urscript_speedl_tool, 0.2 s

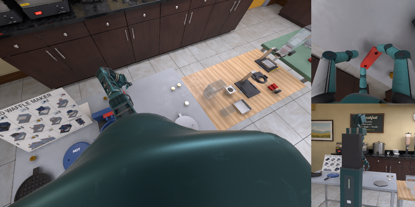R -256 715 466, 0 100 0, -81 0 -58, 61, tips 0 -22 146, 41 24 152, -41 23 152. Base. Camera 756, 0 90 43, 100 0 0

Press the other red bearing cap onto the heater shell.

speedl(in_tool([0.004, 0.002, -0.172, 0.00, 0.00, 0.00]), a=5)
rq_move(188)
set_thumb([0.000, -0.015, 0.010])
set_index([0.000, 0.000, 0.000])
set_middle([0.000, 0.000, 0.000])
set_base([0.000, 0.000, 0.00])
